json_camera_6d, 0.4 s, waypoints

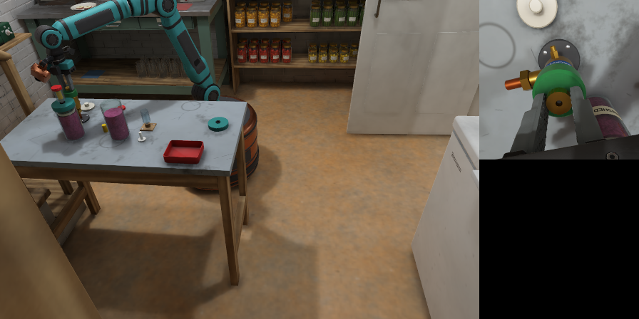R -763 -322 1611, 6 78 62, 99 5 -16, 25. Base. Camera 1674, -6 -78 -62
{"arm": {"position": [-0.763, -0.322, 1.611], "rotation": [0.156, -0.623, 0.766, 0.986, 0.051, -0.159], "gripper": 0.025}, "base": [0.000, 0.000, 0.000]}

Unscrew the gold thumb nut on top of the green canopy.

{"arm": {"position": [-0.763, -0.322, 1.611], "rotation": [0.786, -0.424, 0.451, 0.615, 0.460, -0.640], "gripper": 0.036}, "base": [0.000, 0.000, 0.000]}
